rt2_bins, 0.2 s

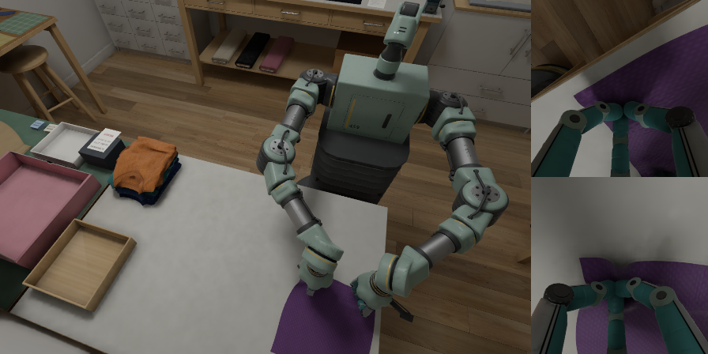R 624 -67 12, 0 4 -100, 51 86 3, 0, tips 0 -12 142, 5 -2 143, -5 -2 143. L 626 78 13, 0 -4 -100, 100 -1 0, 1, tips 0 14 144, 5 -2 144, -6 -2 144. Base. Camera 882 -134 863, -56 -17 -81, -29 96 0

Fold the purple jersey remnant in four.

0 128 129 128 131 127 128 205 128 128 128 128 128 128 128 128 128 128 128 128 127 127 128 206 128 118 121 116 135 114 139 134 115 128 128 128
